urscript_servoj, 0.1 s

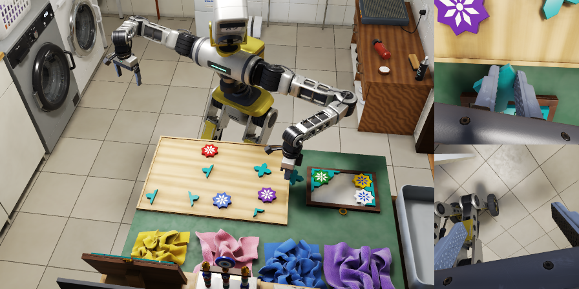R joints 126 94 -101 127 -76 111 -144, 280 -380 194, 0 0 -100, 0 -100 0, 110. L joints 112 103 -111 120 86 -93 -56, 287 445 79, 0 -1 -100, -96 -28 0, 21. Torso joints 365. Base. Camera 1325 901 1413, -55 -42 -72, -58 81 -3
servoj([2.1952, 1.6396, -1.7634, 2.2149, -1.3338, 1.9366, -2.5166]) # right
rq_move(0) # right
servoj([1.9551, 1.8008, -1.9346, 2.1004, 1.5071, -1.6172, -0.9713]) # left
rq_move(207) # left
set_torso([0.365])
set_base([0.000, 0.000, 0.0000])

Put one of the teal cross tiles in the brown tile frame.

servoj([2.1949, 1.6400, -1.7637, 2.2157, -1.3347, 1.9363, -2.5166]) # right
servoj([1.9577, 1.9032, -1.8958, 2.0173, 1.4770, -1.6628, -1.1201]) # left
rq_move(255) # left
set_base([0.000, 0.000, 0.0001])
